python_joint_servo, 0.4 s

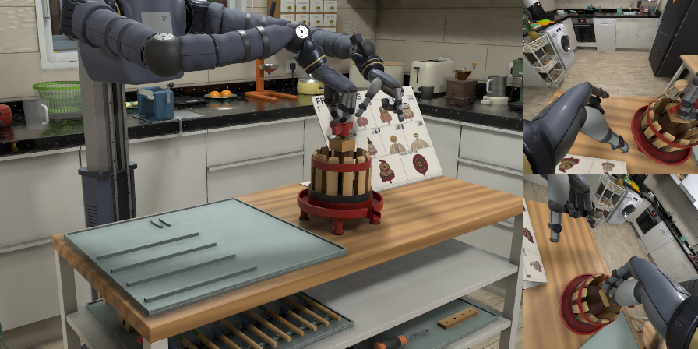R joints 75 15 -73 72 49 -68 40, 676 -13 242, 0 0 -100, 96 28 0, 0, tips 16 45 122, 24 51 125, 5 43 121, -10 43 57, -22 42 52. L joints 76 35 -82 65 89 -37 37, 726 138 238, 0 -57 -82, -100 0 0, 70, tips 15 12 123, 15 -103 125, 6 -44 74, -10 -40 66, -21 -39 59. Torso joints 880. Base. Camera 1231 -1311 499, -49 83 -27, 86 51 0
right.servo_j([1.306, 0.264, -1.270, 1.259, 0.851, -1.195, 0.699])
right.gripper.move(0.000)
right.move_thumb(0.016, 0.045, 0.122)
right.move_index(0.024, 0.051, 0.125)
right.move_middle(0.005, 0.043, 0.121)
right.move_ring(-0.010, 0.043, 0.057)
right.move_little(-0.022, 0.042, 0.052)
left.servo_j([1.331, 0.608, -1.428, 1.133, 1.552, -0.646, 0.644])
left.gripper.move(0.070)
left.move_thumb(0.015, 0.012, 0.123)
left.move_index(0.015, -0.103, 0.125)
left.move_middle(0.006, -0.044, 0.074)
left.move_ring(-0.010, -0.040, 0.066)
left.move_little(-0.021, -0.039, 0.059)
torso.move(0.880)
base.move(0.000, 0.000, 0.000)

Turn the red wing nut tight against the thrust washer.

right.servo_j([1.334, 0.216, -1.237, 0.995, 0.933, -1.092, 0.491])
right.move_thumb(0.016, 0.052, 0.119)
right.move_index(0.022, 0.044, 0.123)
right.move_middle(0.005, 0.045, 0.122)
right.move_ring(-0.010, 0.043, 0.055)
right.move_little(-0.022, 0.042, 0.050)
left.servo_j([1.335, 0.610, -1.431, 1.143, 1.543, -0.645, 0.658])
left.move_index(0.015, -0.105, 0.124)
left.move_middle(0.006, -0.044, 0.073)
left.move_little(-0.022, -0.039, 0.058)
base.move(0.000, 0.000, 0.001)
